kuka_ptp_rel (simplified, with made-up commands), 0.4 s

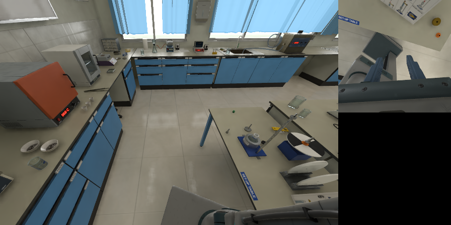R joints 82 -2 -7 105 0 76 -43, 69 -378 493, 1 -1 -100, -72 -70 0, 49. Torso joints 565. Base. Camera 1 178 843, 70 25 -67, 34 -94 0

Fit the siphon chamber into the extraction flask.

PTP_REL {A1 0.02, A2 0.07, A3 -0.06, A4 -0.09, A5 -0.01, A6 0.02, A7 -0.08}
SET_base({forward 73.5, left -7.0, turn_left -11.24})
